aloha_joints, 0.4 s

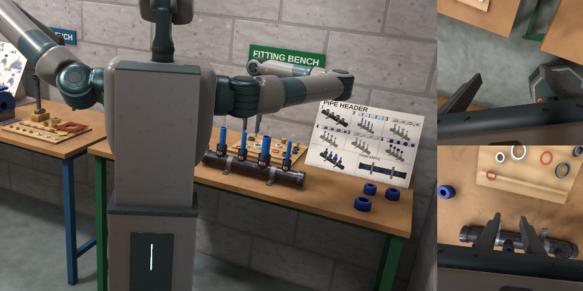R joints 92 63 -90 118 -88 92 -100, 515 -351 149, -1 0 -100, -43 -90 1, 42. L joints -41 131 21 102 118 -60 26, 569 448 179, 0 0 -100, 0 -100 0, 128. Torso joints 678. Base. Camera -1213 -61 717, 93 -9 -35, -6 -99 8
[-0.711, 2.293, 0.364, 1.772, 2.062, -1.046, 0.455, 1.00, 1.605, 1.101, -1.568, 2.059, -1.537, 1.599, -1.742, 0.33, 0.678, 0.000, 0.000, 0.000]

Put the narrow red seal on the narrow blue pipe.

[-0.709, 2.292, 0.364, 1.773, 2.062, -1.047, 0.455, 1.00, 1.501, 0.924, -1.617, 1.781, -1.641, 1.480, -1.839, 0.33, 0.677, 0.000, 0.000, 0.000]
